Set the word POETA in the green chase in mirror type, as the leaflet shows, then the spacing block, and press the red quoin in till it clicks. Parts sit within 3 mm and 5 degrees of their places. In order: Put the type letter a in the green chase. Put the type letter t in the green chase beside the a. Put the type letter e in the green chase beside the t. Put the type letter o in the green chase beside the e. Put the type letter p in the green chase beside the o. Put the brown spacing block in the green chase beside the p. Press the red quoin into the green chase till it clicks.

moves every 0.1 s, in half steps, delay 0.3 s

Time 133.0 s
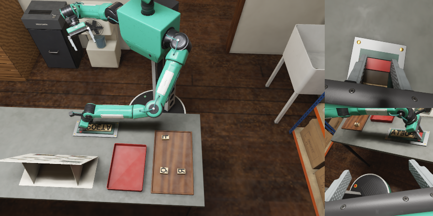C555 R390753540542565437412515456110e352768651 L377842452451587502504499600044e497789452

hold
hold
L503494499498500499518
hold
hold
hold
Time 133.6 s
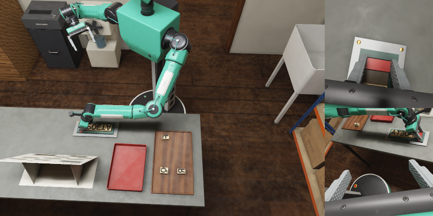C555 R390753540542565437412514456110e352768651 L377842452451587502504500600050e497788452

L504488502
L504470502
L506446501500498500500
L513424502500494500500
L526412502500488500540
L541412503501478498540
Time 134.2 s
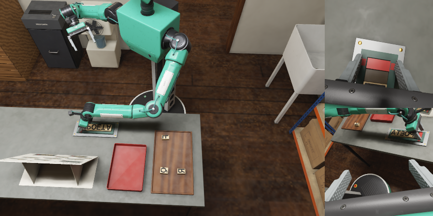C555 R390753540542565437412515455110e352768651 L377837452451587502504500600062e497786450

L555418503501470498540
L562424502501466498523
L563430503500466500500
L563430505500466500500
L563430505499466502500
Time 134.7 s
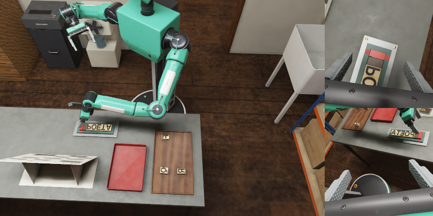C555 R391753540542565437412515455110e352768651 L386815452453588493485500599110e505780443

L561432504499468502500
L552444504499472502500
L538458501499480502500
L522476500499488502500
L511490501
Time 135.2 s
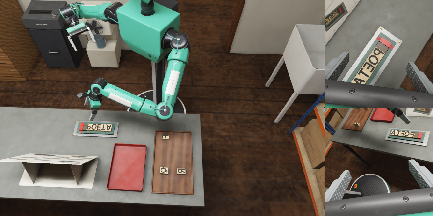C555 R391753540542565437412515455110e352768651 L402797453456587479457500590110e512775439

hold
hold
hold
L504498500
hold
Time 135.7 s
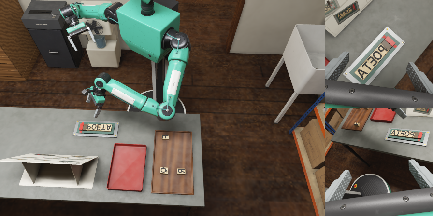C555 R390753540542565437412515456110e352768651 L405793453457586475450500586110e513775438

hold
hold
hold
hold
hold
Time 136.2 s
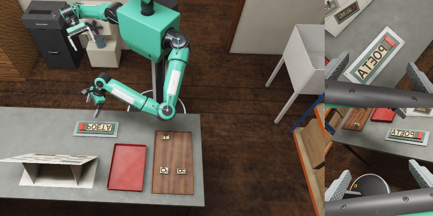C555 R391753540542565437412514455110e352768651 L405793453457587475450500587110e513775438

hold
hold
hold
hold
hold
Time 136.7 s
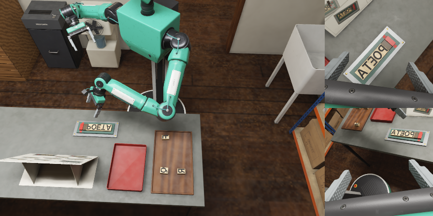C555 R391753540542565437412514455110e352768651 L405793453457587475450500587110e513775438

done
